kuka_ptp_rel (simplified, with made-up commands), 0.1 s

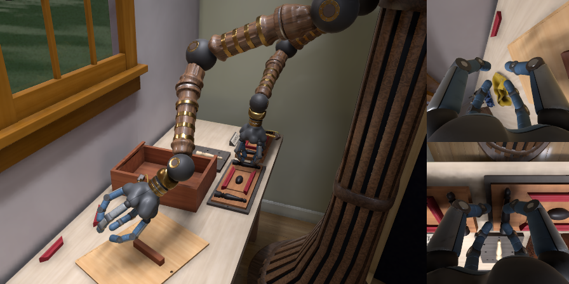R joints 33 58 -131 111 38 -71 44, 392 -32 54, 7 0 -100, 56 83 4, 45, tips 0 -34 179, 32 -3 177, -3 31 176, -33 0 178. L joints -1 69 133 99 9 -55 -68, 516 733 147, 52 59 -62, 19 -79 -59, 50, tips 0 35 179, 35 0 178, 0 -34 179, -34 0 179. Torso joints 568. Base. Camera -123 1291 867, 42 -78 -46, -87 -49 5

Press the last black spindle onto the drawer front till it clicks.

R: GRIP(50.7)
R: SET_index({index_x 1.1, index_y 1.6, index_z 1.2})
L: GRIP(49.9)
